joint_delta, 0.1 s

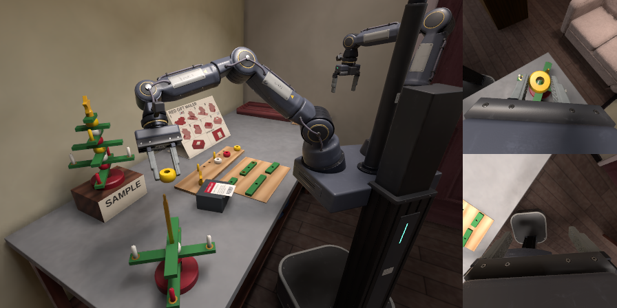R joints -10 12 9 98 -21 78 24, 407 -180 376, 0 0 -100, 0 -100 0, 110. L joints 64 34 -53 57 -11 77 -89, -94 732 331, -67 -10 -73, -14 99 0, 41. Torso joints 576. Base. Camera -653 720 656, 86 -24 -45, -28 -96 -1

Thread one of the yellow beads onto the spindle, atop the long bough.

R500500500500500500501500 L526508507484509497487491 B500500500
